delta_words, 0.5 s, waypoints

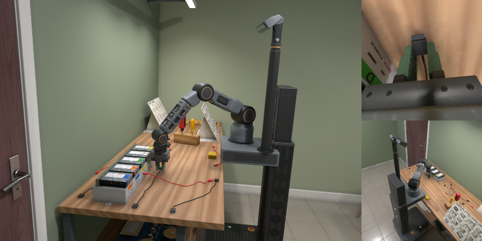R -93 567 1448, 3 99 17, 98 0 -19, 20. Base. Camera 598, 1 20 98, 100 -3 0

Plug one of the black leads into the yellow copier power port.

R right 131 up 21 away 100 ccw 9 close 20 B500500500
